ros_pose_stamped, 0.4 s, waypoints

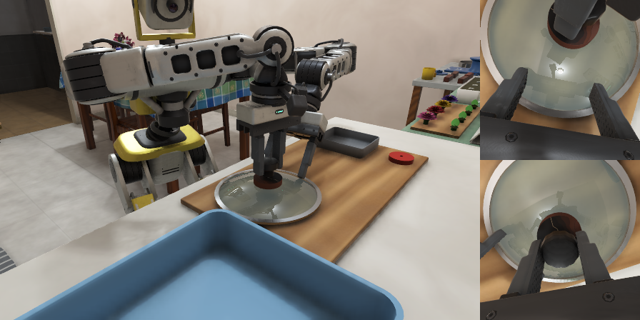R 495 -1 78, 0 0 -100, 7 -100 0, 36. L 465 64 41, 24 -53 -82, -91 -42 1, 70. Base. Camera 931 -342 339, -77 49 -42, 54 84 -1
right_pose: {position: {x: 0.4951, y: -0.0013, z: 0.0775}, orientation: {x: 0.999, y: 0.034, z: 0.001, w: 0.001}}
right_gripper: {position: 0.0358}
left_pose: {position: {x: 0.4652, y: 0.0638, z: 0.0415}, orientation: {x: 0.804, y: -0.511, z: 0.255, w: 0.166}}
left_gripper: {position: 0.0700}
base: {forward: 0.0000, left: 0.0000, turn_left: 0.000}

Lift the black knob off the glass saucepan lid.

right_pose: {position: {x: 0.4953, y: -0.0009, z: 0.0794}, orientation: {x: 0.944, y: 0.331, z: 0.001, w: 0.000}}
right_gripper: {position: 0.0000}
left_pose: {position: {x: 0.4654, y: 0.0642, z: 0.0381}, orientation: {x: 0.806, y: -0.511, z: 0.254, w: 0.161}}
base: {forward: 0.0002, left: -0.0002, turn_left: 0.000}
